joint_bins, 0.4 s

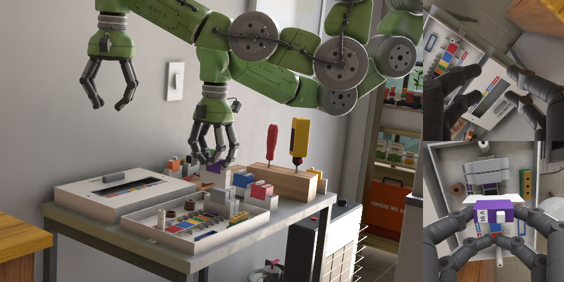R joints -52 17 26 70 120 150 -4, 377 184 991, -3 0 -100, -99 10 3, 39, tips 19 -27 146, 18 28 146, -18 8 141, -18 -8 141. L joints 26 0 90 24 117 152 -55, 495 403 1127, -1 0 -100, 83 56 -1, 29, tips 18 23 146, 18 -22 146, -18 -22 146, -18 22 146. Torso joints 834. Base. Camera -369 1241 1313, 57 -80 -21, -80 -59 8

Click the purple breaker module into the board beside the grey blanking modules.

128 131 99 131 160 78 147 49 128 128 128 128 128 128 128 128 128 128 128 128 128 128 127 128 128 128 128 59 128 128 128 128 128 128 128 128 128 128 128 128 128 128 128 128
